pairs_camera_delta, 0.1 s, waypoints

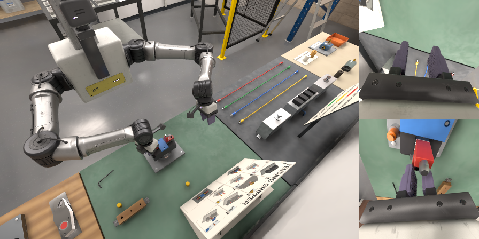R -145 147 805, 1 59 81, 86 41 -31, 13. L 141 -3 831, 23 74 63, -49 -47 73, 38. Base. Camera 868, 0 -59 -81

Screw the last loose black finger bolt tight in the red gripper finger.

R: position x=+9 y=+1 z=-2 rotation rx=-0.2 ry=-25.5 rz=-35.3 | L: position x=+0 y=+0 z=-1 rotation rx=+0.1 ry=+0.2 rz=+0.2 | base forward=+0 left=+0 turn_left=+0.0
